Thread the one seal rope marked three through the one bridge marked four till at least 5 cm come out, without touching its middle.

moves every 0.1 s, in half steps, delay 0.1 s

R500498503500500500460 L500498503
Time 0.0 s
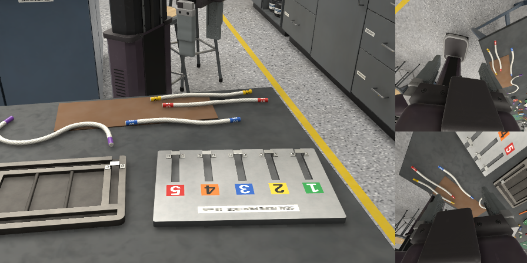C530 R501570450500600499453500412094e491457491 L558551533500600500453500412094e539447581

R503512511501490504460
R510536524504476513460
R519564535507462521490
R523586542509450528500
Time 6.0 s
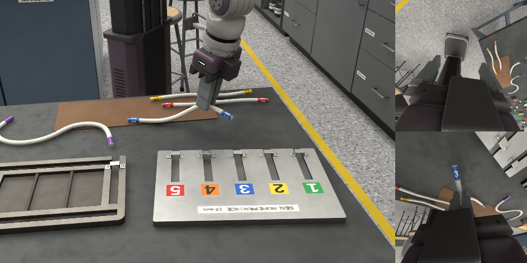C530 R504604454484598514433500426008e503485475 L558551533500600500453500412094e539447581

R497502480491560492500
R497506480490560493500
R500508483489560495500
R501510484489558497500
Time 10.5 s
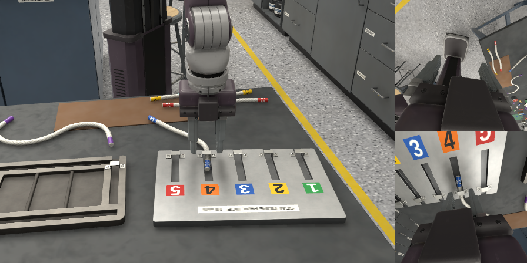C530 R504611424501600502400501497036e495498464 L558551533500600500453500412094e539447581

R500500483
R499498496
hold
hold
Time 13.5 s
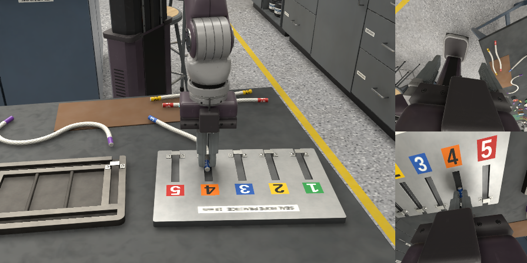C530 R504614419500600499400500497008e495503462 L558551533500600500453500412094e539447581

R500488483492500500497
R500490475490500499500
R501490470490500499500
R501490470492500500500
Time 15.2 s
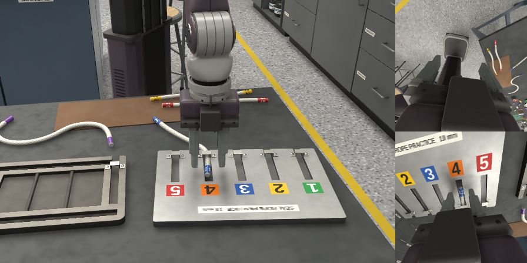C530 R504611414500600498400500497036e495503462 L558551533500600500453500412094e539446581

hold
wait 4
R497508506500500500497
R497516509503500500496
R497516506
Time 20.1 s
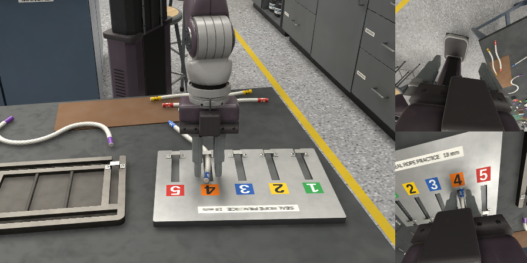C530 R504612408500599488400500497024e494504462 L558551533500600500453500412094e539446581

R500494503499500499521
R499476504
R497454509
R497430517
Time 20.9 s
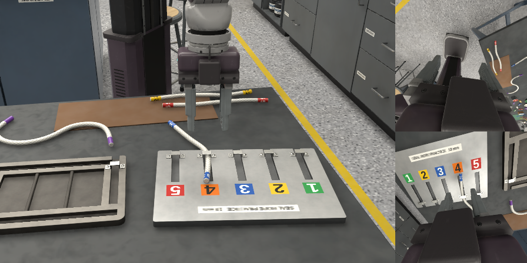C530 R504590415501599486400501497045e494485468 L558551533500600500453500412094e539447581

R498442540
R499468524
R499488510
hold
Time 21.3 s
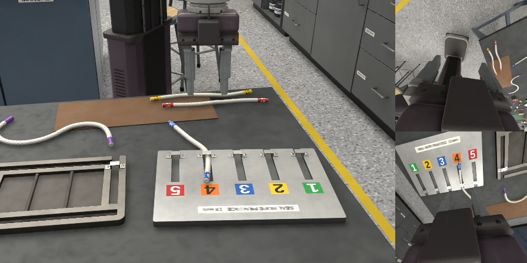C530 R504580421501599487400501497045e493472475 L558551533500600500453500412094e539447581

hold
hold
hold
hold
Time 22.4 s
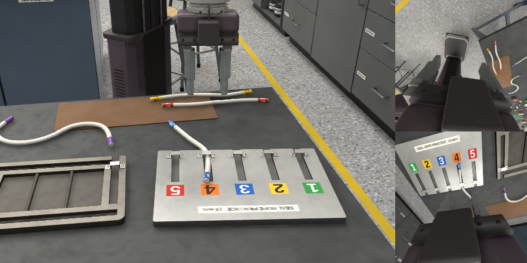C530 R504580421501599487400501497045e493472475 L558551533500600500453500412094e539447581

done
